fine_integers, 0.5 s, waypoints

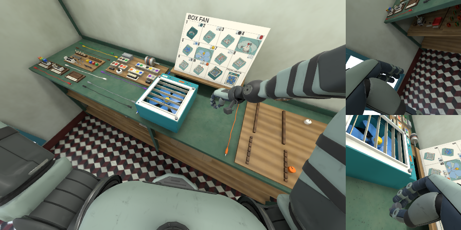R 488 -137 196, 0 0 -100, 82 58 0, 8, tips 12 29 104, 20 49 106, 5 51 105, -9 35 49. L 143 590 168, 0 0 -100, -63 -78 0, 81, tips 13 10 103, 18 -89 104, 3 -89 105, -11 -90 102. Base. Head 8 57. Camera 125 12 639, 53 8 -84, 14 -99 0
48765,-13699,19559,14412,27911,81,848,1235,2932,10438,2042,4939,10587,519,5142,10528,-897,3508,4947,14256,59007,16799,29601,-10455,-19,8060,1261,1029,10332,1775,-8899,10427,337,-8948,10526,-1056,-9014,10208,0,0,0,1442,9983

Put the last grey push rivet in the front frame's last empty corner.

48627,-13591,19669,14406,27884,80,0,1273,3484,10292,1997,4675,10461,509,4831,10387,-896,3506,4956,14083,59085,16767,29596,-10452,27,8060,1259,1028,10332,1776,-8899,10427,337,-8948,10526,-1057,-9014,10209,2101,9028,2405,1426,9984
